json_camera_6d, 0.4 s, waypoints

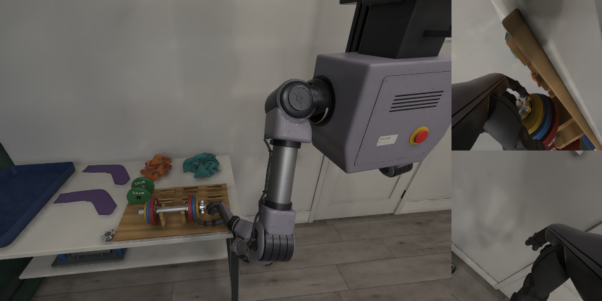R 634 -46 1275, 2 86 51, -22 -49 84, 96, tips 15 -12 123, 26 105 124, 5 106 125, -16 106 122, -40 102 103. L -101 282 937, -100 0 3, -2 51 -86, 53, tips 15 -2 124, 25 -96 125, 5 -44 74, -11 -40 66, -27 -37 59. Base. Camera 1590, -2 -86 -51
{"right": {"position": [0.634, -0.046, 1.275], "rotation": [-0.976, 0.130, -0.174, -0.216, -0.492, 0.843], "gripper": 0.096, "thumb": [0.015, -0.012, 0.123], "index": [0.026, 0.105, 0.124], "middle": [0.005, 0.106, 0.125], "ring": [-0.016, 0.106, 0.122], "little": [-0.040, 0.102, 0.103]}, "left": {"position": [-0.101, 0.282, 0.937], "rotation": [0.019, 0.859, 0.512, -0.024, 0.512, -0.858], "gripper": 0.053, "thumb": [0.015, -0.002, 0.124], "index": [0.025, -0.096, 0.125], "middle": [0.005, -0.044, 0.074], "ring": [-0.011, -0.040, 0.066], "little": [-0.027, -0.037, 0.059]}, "base": [0.000, 0.000, 0.000]}

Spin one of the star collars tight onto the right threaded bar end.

{"right": {"position": [0.634, -0.045, 1.275], "rotation": [-0.976, 0.129, -0.175, -0.216, -0.491, 0.844], "gripper": 0.096, "thumb": [0.015, -0.012, 0.123], "index": [0.026, 0.105, 0.124], "middle": [0.005, 0.106, 0.125], "ring": [-0.016, 0.106, 0.122], "little": [-0.040, 0.102, 0.103]}, "left": {"position": [-0.099, 0.290, 0.897], "rotation": [0.023, 0.861, 0.507, -0.023, 0.508, -0.861], "gripper": 0.051, "thumb": [0.015, -0.001, 0.124], "index": [0.024, -0.090, 0.126], "middle": [0.005, -0.044, 0.074], "ring": [-0.012, -0.040, 0.066], "little": [-0.027, -0.038, 0.059]}, "base": [0.000, 0.000, 0.000]}
